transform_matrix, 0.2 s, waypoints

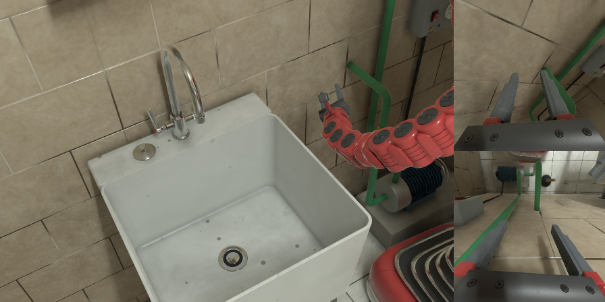R 592 52 566, 0 0 -100, 0 100 0, 80. L 471 280 327, 89 -43 -16, -29 -80 53, 39. Camera -538 963 1342, 66 -21 -72, -39 -92 -9
right matrix: -1.000 0.000 -0.002 0.592 0.000 1.000 -0.001 0.052 0.002 -0.001 -1.000 0.566; gripper: 0.080
left matrix: 0.359 -0.287 0.888 0.471 0.426 -0.796 -0.430 0.280 0.830 0.532 -0.164 0.327; gripper: 0.039

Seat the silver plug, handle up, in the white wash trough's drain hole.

left matrix: 0.310 -0.121 0.943 0.490 0.606 -0.739 -0.294 0.302 0.733 0.663 -0.156 0.347
